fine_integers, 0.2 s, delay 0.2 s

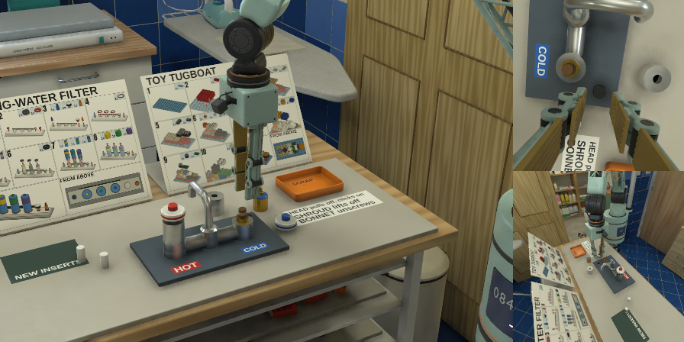R 460 -490 119, 0 -1 -100, -1 -100 1, 36. Camera 1171 810 886, -44 -78 -44, -87 49 1
46041,-48995,11946,31355,-225,75,3550

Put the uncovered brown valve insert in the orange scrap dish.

49631,-44598,12639,31420,-227,-33,3545
